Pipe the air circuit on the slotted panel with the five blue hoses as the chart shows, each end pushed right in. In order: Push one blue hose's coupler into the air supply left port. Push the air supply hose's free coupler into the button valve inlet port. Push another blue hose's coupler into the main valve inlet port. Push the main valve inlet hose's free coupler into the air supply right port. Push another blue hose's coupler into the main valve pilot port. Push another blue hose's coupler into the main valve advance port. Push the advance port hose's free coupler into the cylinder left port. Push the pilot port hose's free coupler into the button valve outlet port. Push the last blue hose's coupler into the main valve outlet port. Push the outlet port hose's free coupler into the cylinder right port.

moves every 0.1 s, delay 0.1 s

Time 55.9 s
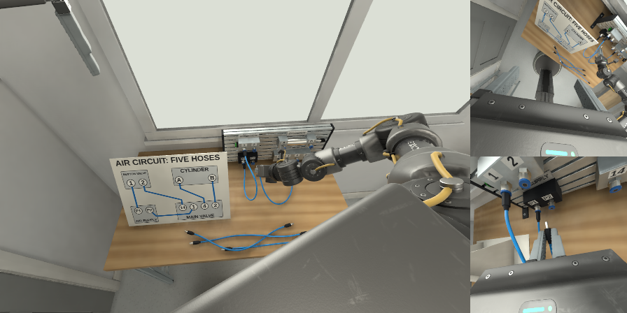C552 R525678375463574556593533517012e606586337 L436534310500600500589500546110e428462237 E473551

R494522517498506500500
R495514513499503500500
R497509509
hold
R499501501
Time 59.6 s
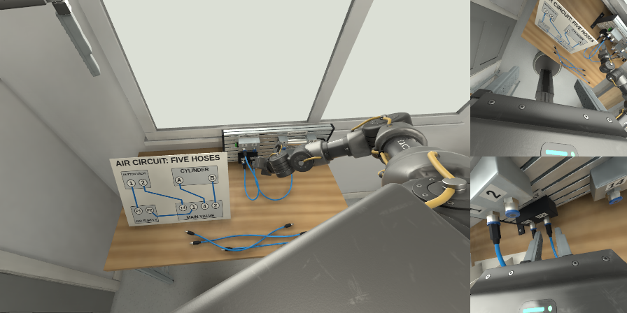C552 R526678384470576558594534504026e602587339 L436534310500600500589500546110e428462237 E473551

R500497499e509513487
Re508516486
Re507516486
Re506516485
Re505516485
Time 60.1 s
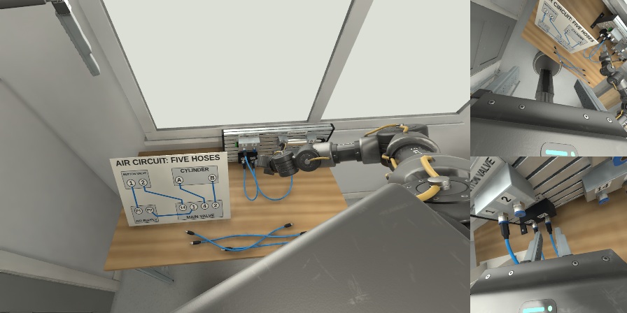C552 R527674382470575559594535502026e608592333 L436534310500600500589500546110e428462237 E473551

Re504517484
Re504518483
Re503518483
Re501518483
Re500518482
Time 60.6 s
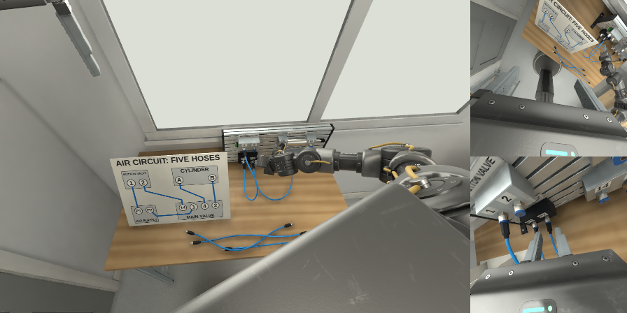C552 R527674382470575559594535503026e609601324 L436534310500600500589500546110e428462238 E473551

R502496497501502501504e502516482
R511480488502507501500e513503484
R520464478502512502500
R526460471502515502500
R528467467501516501500
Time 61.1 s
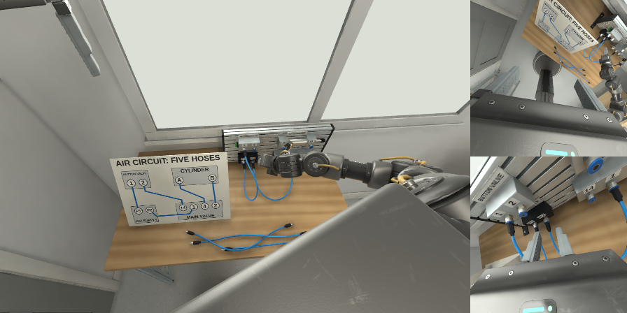C552 R532666377475574563593537494030e615604316 L436534310500600500589500546110e428462237 E473551

R529481463499518500500
R529494461497519500500
R525506463495518499500e507510480
R523515465494518498500e501520474
R520520465493518498500e498522475
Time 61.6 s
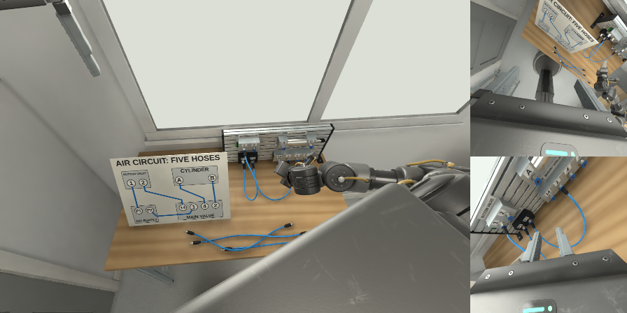C552 R547658358495576565586536464030e624600308 L436535310500600500589500546110e428462238 E473551

R519522465493519498500e496520478
R517522467493518498500e495518479
R517522467492518498500e495518478
R516522467492518498500e494518477
R515521467492517498500
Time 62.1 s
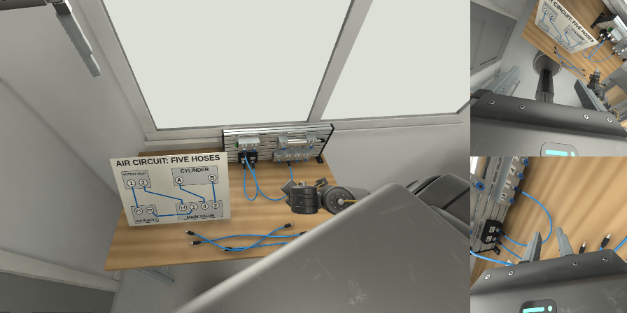C552 R558669340518584552569526433030e623611295 L436534310500600500589500546110e428462238 E473551

R515519468492517497500
R514518469492517497500
R513517469492517497500
R512514471492516496500
R509511475493514496500
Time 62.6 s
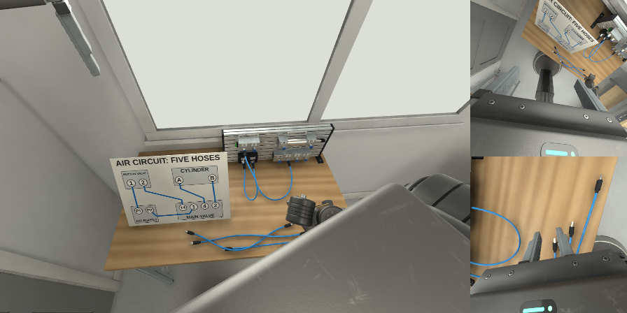C552 R566680322536589529544512411030e619619281 L436534310500600500589500546110e428462238 E473551

R506509479494512496500
R504510486496509497500
R502511492497505498500
R501507496
hold
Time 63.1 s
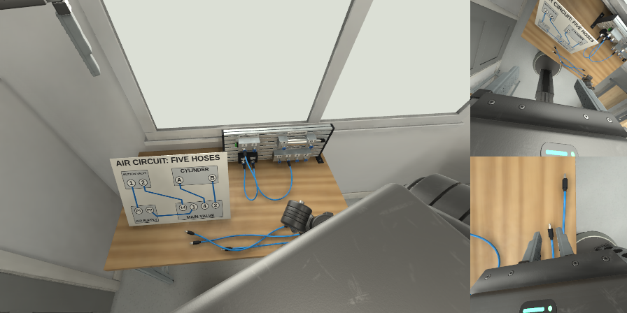C552 R569686312545588512526500403030e614624274 L436534310500600500589500546110e428462238 E473551

R500500500
hold
R500502500500501500500
R500508501500502500500
R500515502500503500500
R500519502500503500500
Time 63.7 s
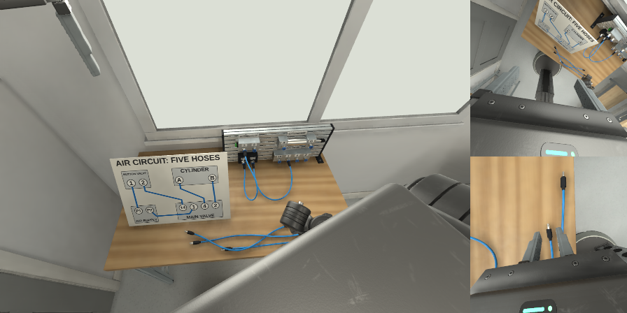C552 R569688312545588511524500403030e613625274 L436534310500600500589500546110e428462238 E473551

R500520502500503500500
R500518501
R499515500501501500500
R499511500
R500507500
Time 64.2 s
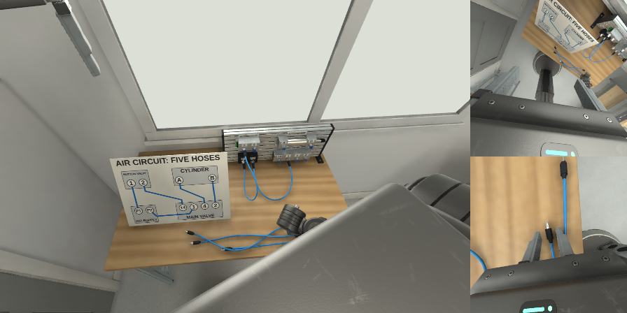C552 R569698313546588509520500402030e610628273 L436534310500600500589500546110e428462238 E473551

R500503500
R500501500500500500470
hold
hold
hold
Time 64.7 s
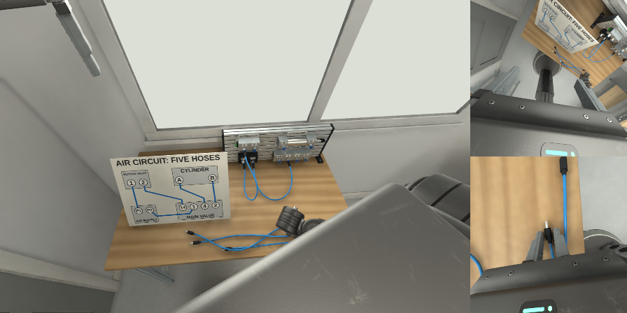C552 R569700313547588510520500402013e609628273 L436534311500600500589500546110e428462238 E473551

hold
hold
hold
R501500501
R501492501
R501483501500499500500
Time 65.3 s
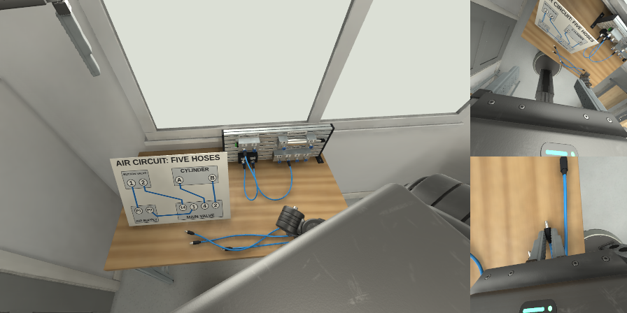C552 R569700313546588510520500402012e609628273 L436534310500600500589500546110e428462238 E473551

R501478506500496501500
R501476512500493501500
R501479521499489501500
R501482528499485501500
R501482531500483501500
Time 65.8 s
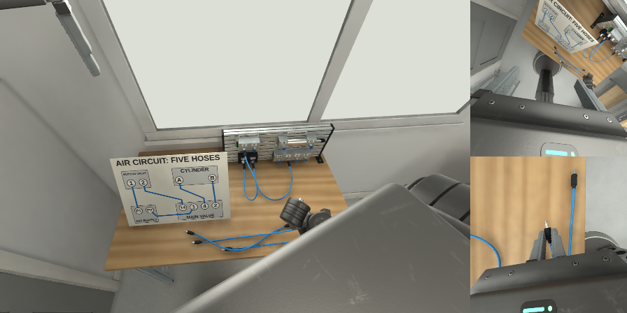C552 R570689319543589514530500405012e612626273 L436534310500600500589500546110e428462238 E473551

R501481533500482500500
R499480533500482500500
R498480532501482500500e499499507
R498480532501481499500
R499481532501482499500
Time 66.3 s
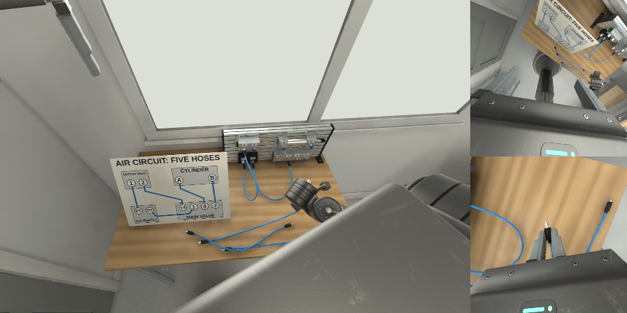C552 R570678336536590527560500420012e612626275 L436534310500600500589500546110e428462238 E473551

R498482531501483499500
R497484530501482498500
R495487530501482498500
R494492530502482499500
R493496530502482499500
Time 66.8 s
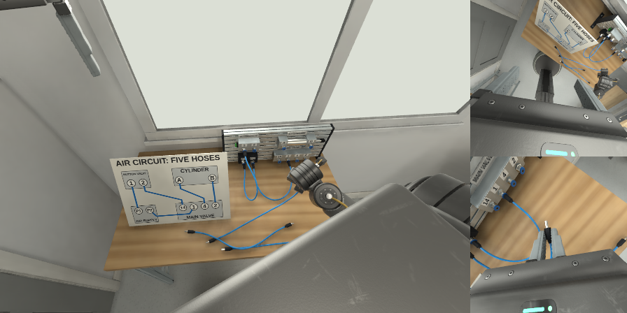C552 R568669353527588538584499445012e605631275 L436534310500600500589500546110e428462238 E473551

R491501530501482499500
R489506530501482499500
R488511529501482499500
R486517527500482500500
R485522525500482501500e448510506
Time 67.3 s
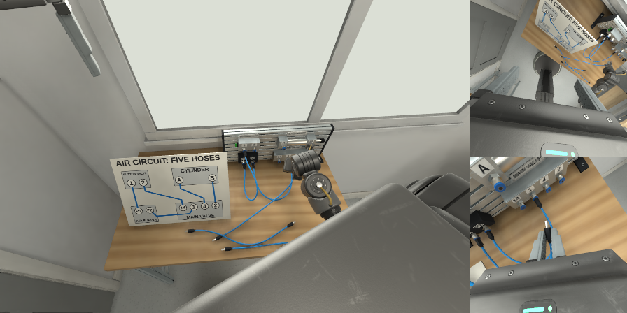C552 R563671370513588546597498477012e581641273 L436534310500600500589500546110e428462238 E473551

R485525521500483501500e467504511
R488525518500485501500e484500514
R490523516499489502500e497498516
R494519515500493501500e508497517
R496514512e510497514
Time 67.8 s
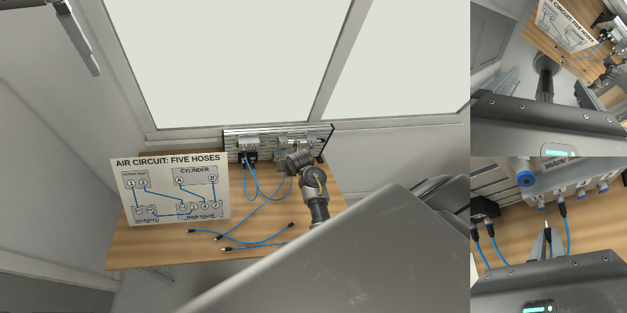C552 R556684381498588547600499505012e566643280 L436535310500600500589500546110e428462238 E473551

R498509510500499500500e510497511
R499504505e506497507
hold
hold
hold
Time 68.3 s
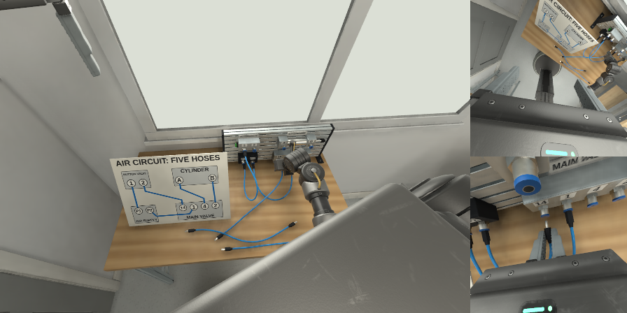C552 R555688386496588547600500508012e569642284 L436535310500600500589500546110e428462238 E473551

hold
R500500502
R500500504e504499505
R500500504500499500500e506498507
R500500504500499501508e506497507
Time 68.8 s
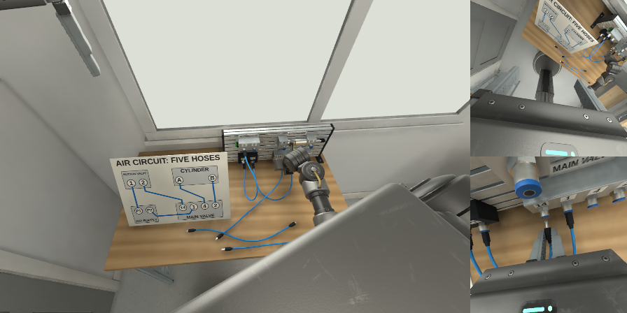C552 R555688387496588547600500508012e570642285 L436534310500600500589500546110e428462238 E473551

R500500505e505497508
R500500506e505497508
R499499508e505497510
R499499510e505496511
R499499510
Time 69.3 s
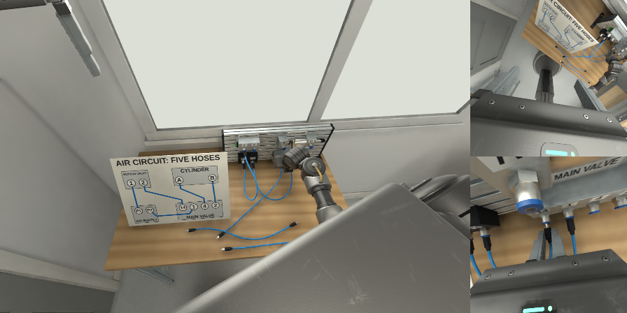C552 R554688390495588546600500509013e573640290 L436534310500600500589500546110e428462238 E473551

R499499510
R500499510
hold
R500499507
R500499506
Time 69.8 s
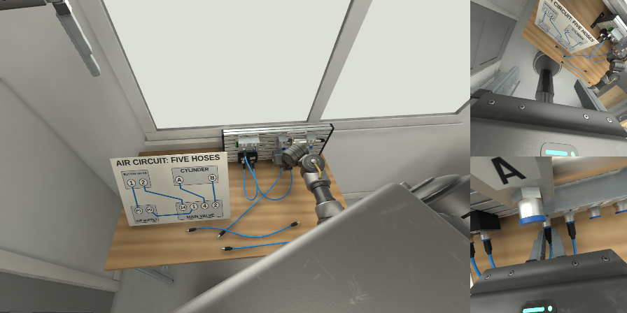C552 R554688392495589545600500509013e573639293 L436534311500600500589500546110e428462238 E473551

R500499503
R501499499
R500499498
R500499497
hold
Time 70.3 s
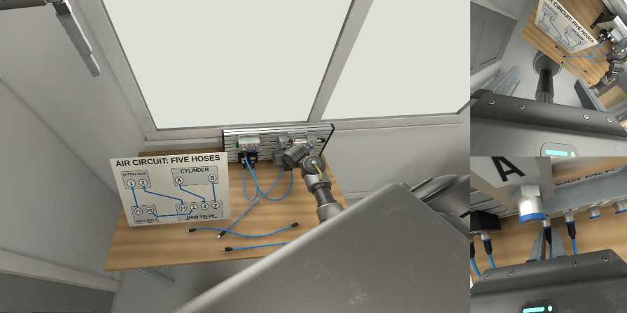C552 R554688391495588547600501509013e574640291 L436535310500600500589500546110e428462237 E473551

hold
R500499497500500499514
R499499497499500499513
R500499497499500500500
hold
hold
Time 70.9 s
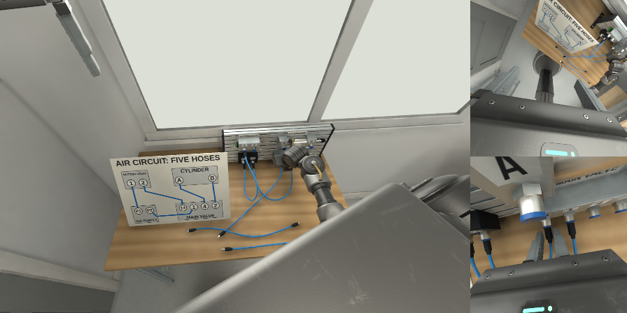C552 R554688390496588547600500509026e574640291 L436535310500600500589500546110e428462237 E473551

hold
R499496499
R500487496
R502478492501502500500
R504472488502506499500
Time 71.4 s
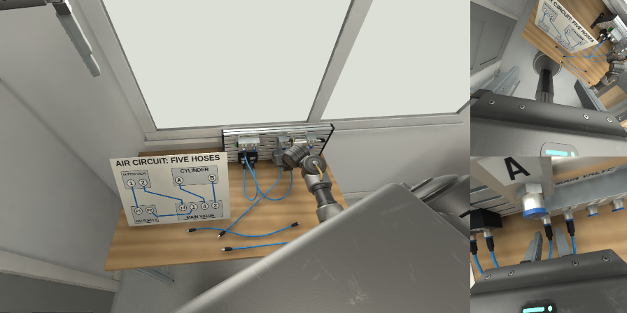C552 R554685389496588547600500509026e573640290 L436535310500600500589500546110e428462237 E473551

R507472486503511498504
R510474486503515498500
R511478484503516499500
R512482481504517499500
R511489477503518499500
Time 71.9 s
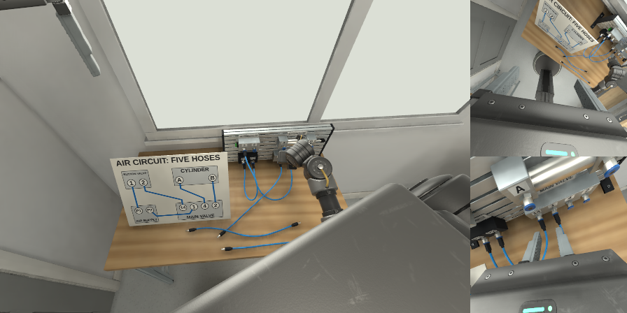C552 R559671382508586551599498487030e577641284 L436534310500600500589500546110e428462238 E473551

R509497472501518501500
R506505468500517502500
R503510466499517502500
R502514465499517502500
R500516464498518502500
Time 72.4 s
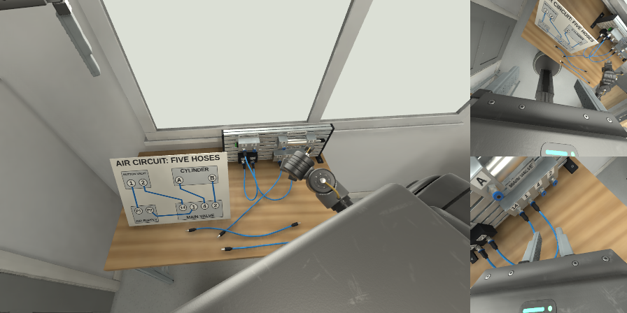C552 R563670367524585548590500456030e599633281 L436534310500600500589500546110e428462238 E473551

R500516464498518502500e514491502
R499517463498518503500e511493500
R499516463499517502500e507496497
R499514462499517502500e503500494
R499512461498517502500e502501491
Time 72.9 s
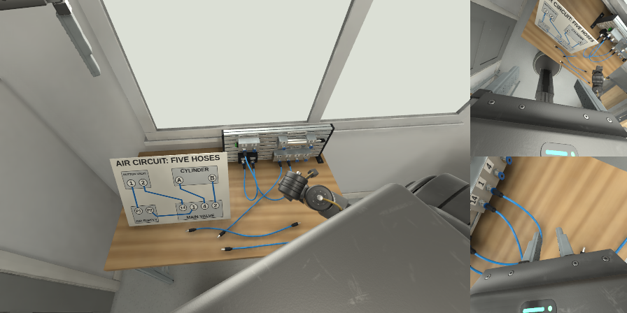C552 R563679346534587536570502428030e608628282 L436535310500600500589500546110e428462238 E473551

R499511461498517502500
R498508463498517501500
R498505468498515500500
R498505476498511499500
R498508484499507499500
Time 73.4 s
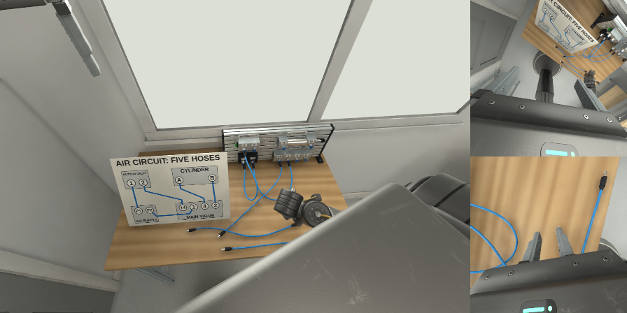C552 R562684326541589522544502410030e608629277 L436534310500600500589500546110e428462238 E473551

R498508492499504499500
R499505497
hold
hold
R500499500
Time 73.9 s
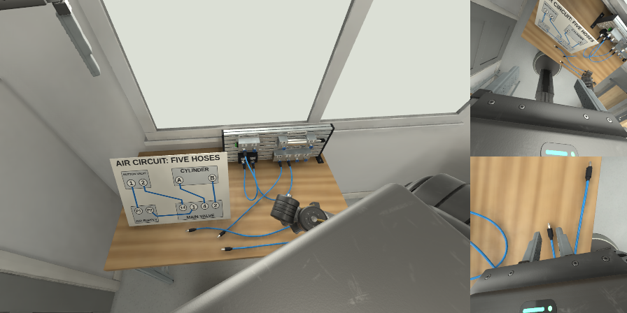C552 R562687321544588518537500407030e606630276 L436534310500600500589500546110e428462238 E473551

hold
R500501500
R500507501500501500500
R501514501500502500500
R501518501500502500500
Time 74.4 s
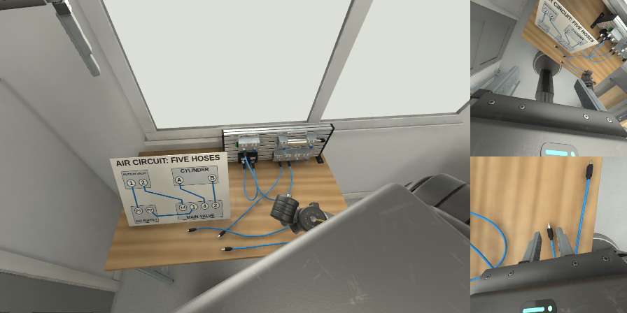C552 R562689322544588517536500407030e606630276 L436534310500600500589500546110e428462238 E473551

R501519501500502500500
R501517501
R500514500
R500510500
R500507500
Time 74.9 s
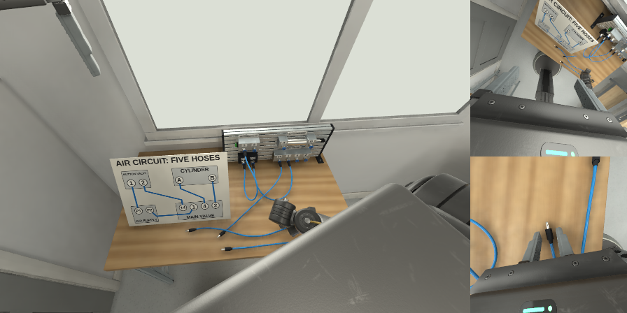C552 R562698322544588516534500406030e604631277 L436534310500600500589500546110e428462238 E473551

hold
hold
R500500500500500500470
hold
hold
hold
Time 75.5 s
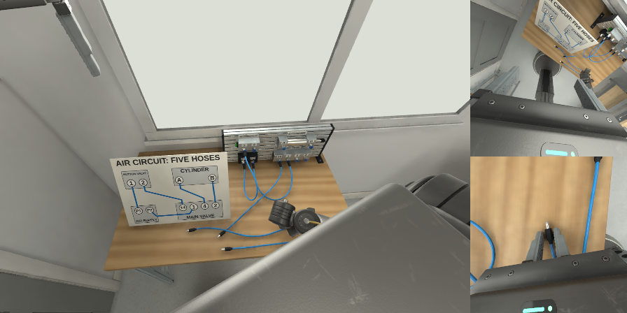C552 R562700322544588516534500406014e604631277 L436534310500600500589500546110e428462238 E473551

hold
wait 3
R500492500
R501482501
R506475506500497500500
R512474511499493500500
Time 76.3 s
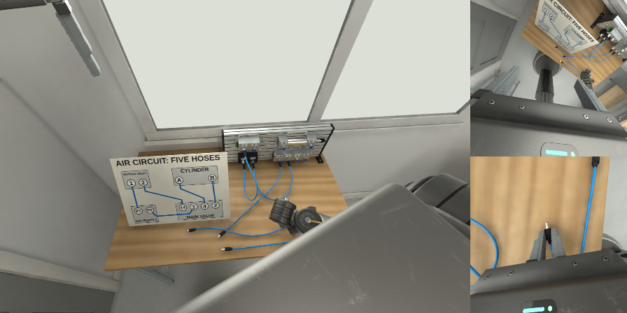C552 R563696322544588516534500406012e605631276 L436534310500600500589500546110e428462238 E473551

R520474521499489499500
R527475528499485498500
R531474533499483498500
R531474533500482498500
R531474532500482497500
